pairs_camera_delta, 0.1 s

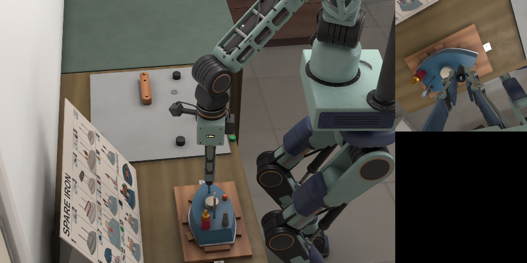R 29 90 1500, -1 74 67, 5 -67 74, 16. Base. Camera 1988, 1 -75 -66

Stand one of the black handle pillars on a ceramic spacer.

position x=+0 y=+18 z=+16 rotation rx=-0.1 ry=+0.0 rz=+0.1 grip=-8 | base forward=+0 left=+0 turn_left=+0.0
